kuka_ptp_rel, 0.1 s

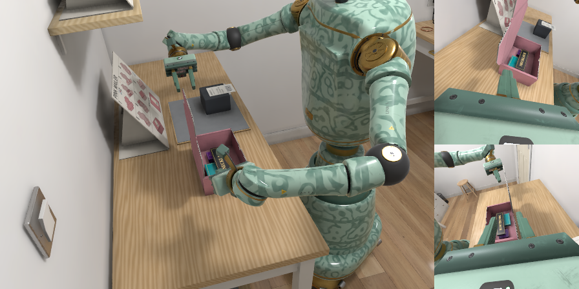R joints 70 33 -48 78 139 -84 -35, 571 -83 262, 0 90 -43, 100 0 1, 41. L joints 57 60 -51 81 151 -77 -55, 543 283 171, 21 -85 -49, -97 -24 1, 0. Torso joints 311. Base. Camera 656 1004 819, -12 -79 -60, -97 22 -9

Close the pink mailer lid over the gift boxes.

R: PTP_REL {A1 -0.27, A2 -2.04, A3 -0.10, A4 -0.78, A5 -1.17, A6 1.56, A7 -0.94}
L: PTP_REL {A1 -0.99, A2 -3.02, A3 3.48, A4 -2.88, A5 -0.89, A6 -0.98, A7 0.57}
